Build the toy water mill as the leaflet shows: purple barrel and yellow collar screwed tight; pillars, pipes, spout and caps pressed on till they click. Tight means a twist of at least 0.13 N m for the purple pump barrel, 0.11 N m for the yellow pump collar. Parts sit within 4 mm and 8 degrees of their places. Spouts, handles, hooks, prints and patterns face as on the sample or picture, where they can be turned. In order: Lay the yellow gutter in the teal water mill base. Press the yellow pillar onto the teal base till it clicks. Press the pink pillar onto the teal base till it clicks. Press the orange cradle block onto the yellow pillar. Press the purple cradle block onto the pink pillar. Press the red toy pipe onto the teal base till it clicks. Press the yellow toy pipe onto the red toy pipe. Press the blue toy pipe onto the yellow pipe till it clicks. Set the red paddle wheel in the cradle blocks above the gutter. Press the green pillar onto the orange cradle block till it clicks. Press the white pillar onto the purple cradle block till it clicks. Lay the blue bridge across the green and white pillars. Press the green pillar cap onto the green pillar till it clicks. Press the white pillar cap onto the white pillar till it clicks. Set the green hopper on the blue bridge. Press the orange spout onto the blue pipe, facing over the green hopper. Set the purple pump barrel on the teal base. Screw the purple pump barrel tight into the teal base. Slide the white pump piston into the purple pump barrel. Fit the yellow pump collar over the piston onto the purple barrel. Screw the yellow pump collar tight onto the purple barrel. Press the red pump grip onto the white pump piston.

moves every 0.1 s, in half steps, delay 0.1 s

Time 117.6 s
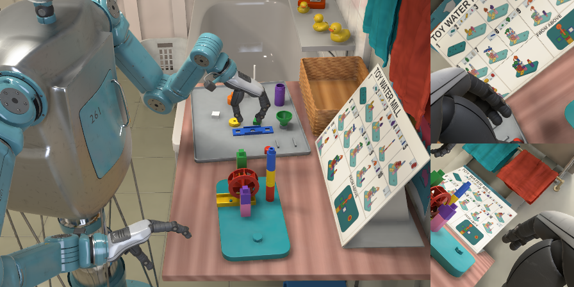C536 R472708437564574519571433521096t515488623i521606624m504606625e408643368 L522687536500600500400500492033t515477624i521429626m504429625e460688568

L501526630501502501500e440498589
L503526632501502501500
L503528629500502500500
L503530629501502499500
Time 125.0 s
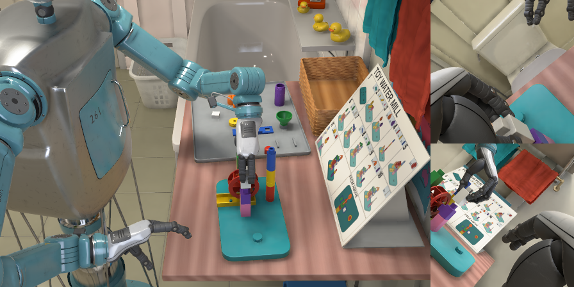C536 R472708437564574519571433521096t515488623i521606624m504606625e408644368 L517695484500600500494500600019t515471624i523438626m505437625e480673562

L501508499
L500506500
L500506500
L500506500
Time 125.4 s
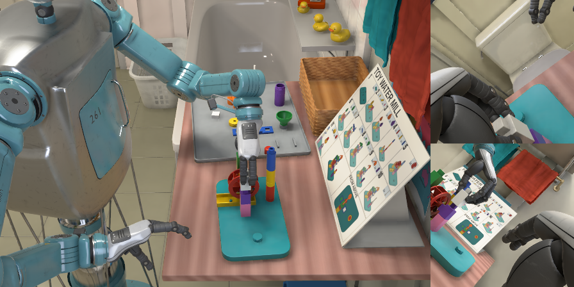C536 R472708437564574518571433521096t515488623i521606624m504606625e408644368 L517696483498600498490501599019t515471624i523438626m505437625e479674562

Lt506473490i497520492
hold
hold
L500508500
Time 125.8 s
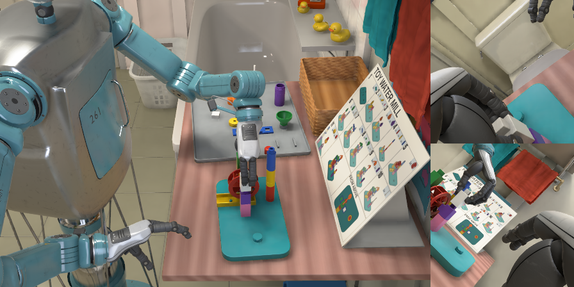C536 R472708437564574519571433521096t515488623i521606624m504606625e408644368 L517697483498600498490501600019t516472624i520438625m505438625e479675562

L500514500
L501518501
L501518501
L501514501
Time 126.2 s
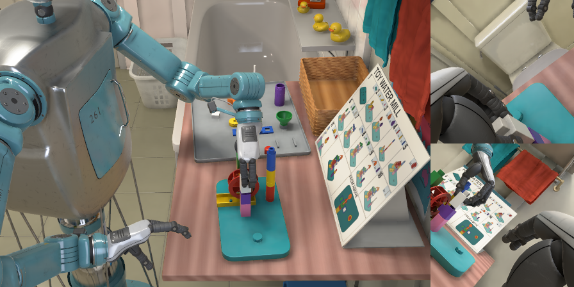C536 R472708437564574518571433521096t515488623i521606624m504606625e408644368 L517699483498600498491502600019t516471624i519438625m505438625e479675562

Lt504473490
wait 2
Lt502486496i501510497m500503499
L501506501503498500500t501500500i500501500m500501500
Lt500501500i500499500m500499500
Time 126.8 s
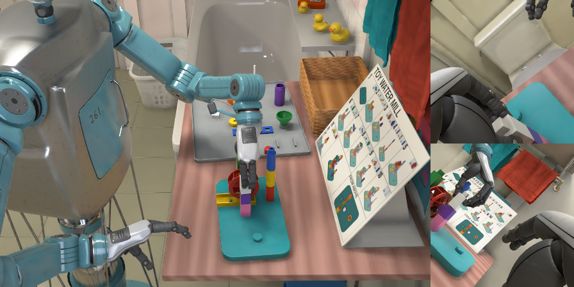C536 R472708437564574519571433521096t515488623i521606624m504606625e408644368 L517699483498600498491502600019t516472624i520438625m505438625e479675562

L501504501500498500500t500501500i499498500m500498500
L501502501t500501500i499498500m500497500
L500492500500500500500t500502500i499498500m500497500
L500460497501500499500t500503500i500495500m500496500
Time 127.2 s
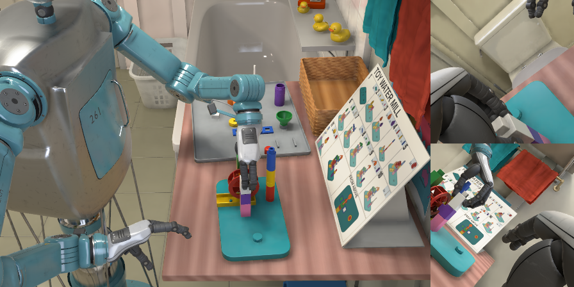C536 R472708437564574519571433521096t515488623i521606624m504606625e408644368 L517700483498600499490501599024t516474625i519435626m504435625e478675562

L499434493502500496500t499502500i501496500
L501448477t499500500i502497500e528470486
L502482466501500499500e525472483
L504508475e512484489
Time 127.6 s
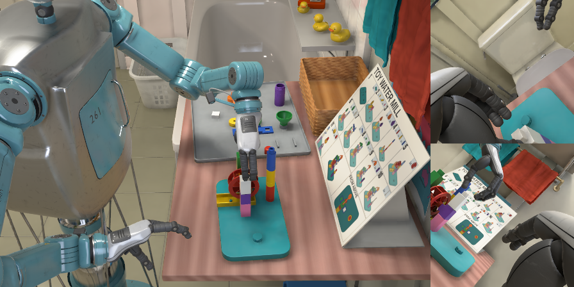C536 R472708437564574518571433521096t515488623i521606624m504606625e408644368 L517690480500600500490500599030t515476625i520431626m504431625e484670559

L502518490
L500524500501500501500
L498534504504500502500
L501538504
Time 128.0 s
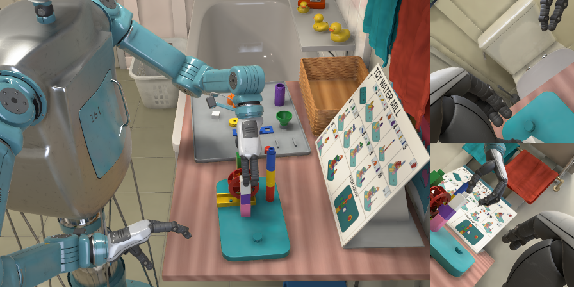C536 R472708437564574518571433521096t515488623i521606624m504606625e408643368 L518691478500600500489500599029t515475624i521431626m504431625e484669559

L501536504503502503500
L500522503500500503500
L499506501496500501500
L499496501
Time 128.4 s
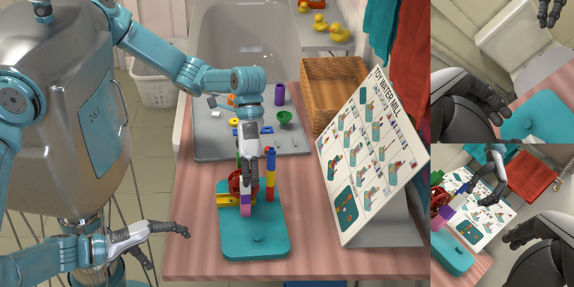C536 R472708437564574518571433521096t515488623i521606624m504606625e408644368 L518692478499600503490497599029t515475624i521431626m504431625e485668558

L499490501496500498500
L500490500
hold
hold
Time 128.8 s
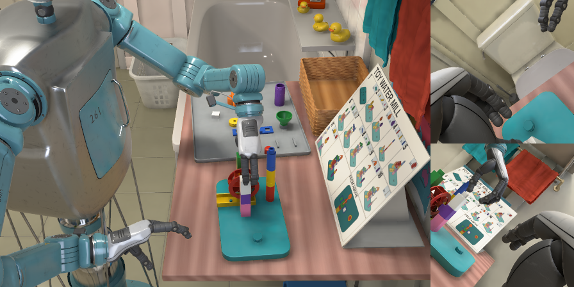C536 R472708437564574519571433521096t515488623i521606624m504606625e408643368 L518690478500600501490499599029t515475625i521431626m504431625e484669559

hold
hold
L500476506t500504500i500496500m500495500
L500454518
L505450557
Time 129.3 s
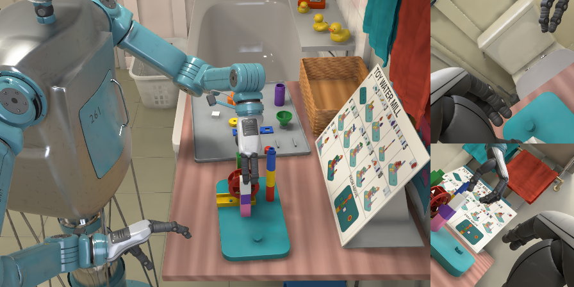C536 R472708437564574518571433521096t515488623i521606624m504606625e408643368 L518689479500600500490500599031t515476625i521430626m504430625e485668559

L509462594m500499500
L512486618499502501500
L513510625
L513530625
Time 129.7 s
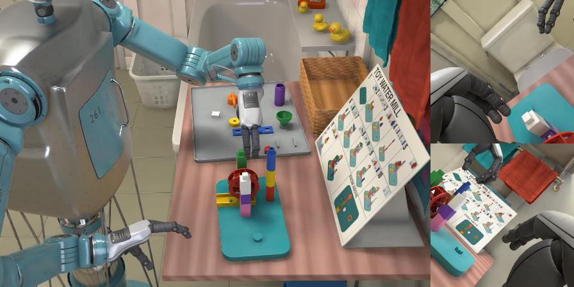C536 R472708437564574519571433521096t515488623i521606624m504606625e408643368 L520681499500600500490500600038t515479625i521427626m504426625e483667577

L512538624
L510544622
L510548620501502499500
L512552618
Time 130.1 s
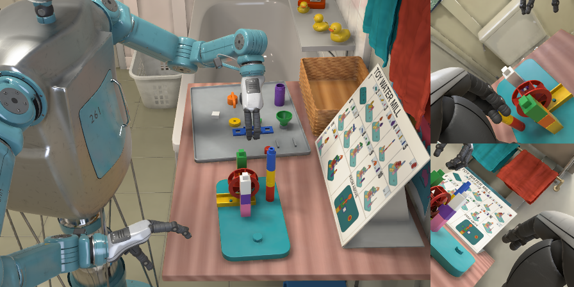C536 R472708437564574519571433521096t515488623i521606624m504606625e408643368 L522688522500600499491501600038t515479625i521427626m504427625e476668592

L511556617501502501500
L512558615e456498547
L511560614
L511562611
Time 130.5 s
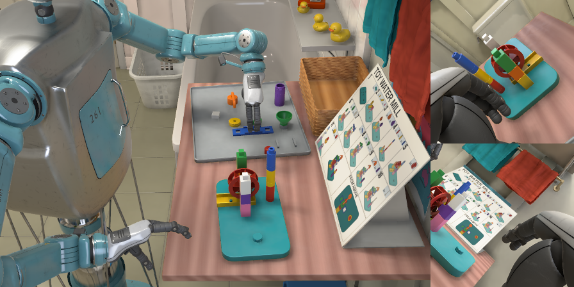C536 R472708437564574519571433521096t515488623i521606624m504606625e408643368 L524699547500600499492500600038t515479625i521427626m504427625e465667605

L511562611501502499500
L509558600
L508552584
L507540561
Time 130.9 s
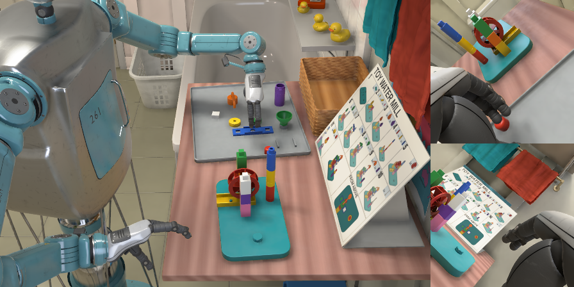C536 R472708437564574519571433521096t515488623i521606624m504606625e408644368 L526712570500600499493501600038t515479625i521427626m504427625e459665610

L505526541
L503514521
L501504507
hold
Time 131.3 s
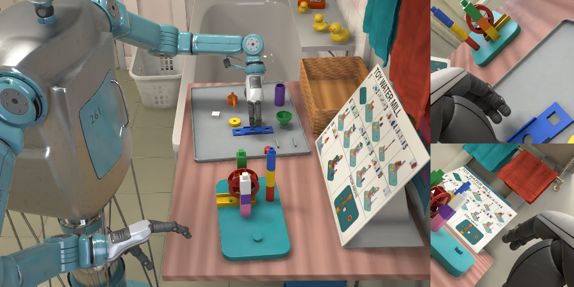C536 R472708437564574518571433521096t515488623i521606624m504606625e408644368 L527719580500600500493500600038t515479625i521427626m504427625e459665611

hold
hold
L500522500
L499540501
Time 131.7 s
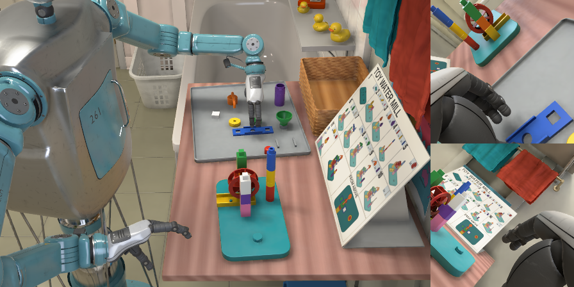C536 R472708437564574519571433521096t515488623i521606624m504606625e408644368 L527720580500600500493500600038t515479625i521427626m504427625e459666610

L500544500
L500536500
L500520500
L500508500
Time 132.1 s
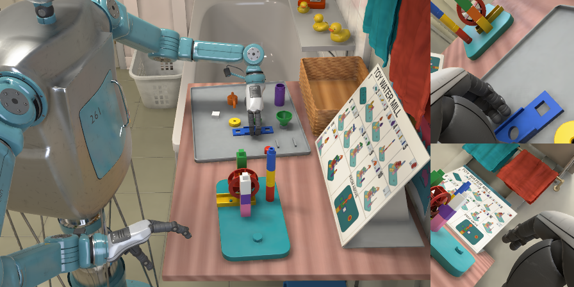C536 R472708437564574519571433521096t515488623i521606624m504606625e408644368 L527727580500600500493500600038t515479625i521427626m504427625e460668608

hold
L500500500
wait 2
Lt500496500i500504500m500503500
Lt500494500i500507500m500505500
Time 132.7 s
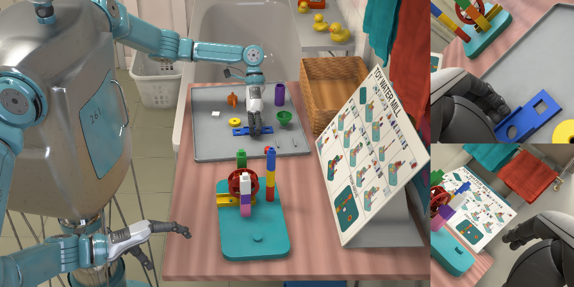C536 R472708437564574519571433521096t515488623i521606624m504606625e408644368 L527728580500600500493500600037t515479625i521427626m504427625e460668608

hold
Lt500499500i500502500m500505500
Lt501494499i500505499m500501500
Lt501487497i500509498m500502499
Lt502480494i500513496m500504498
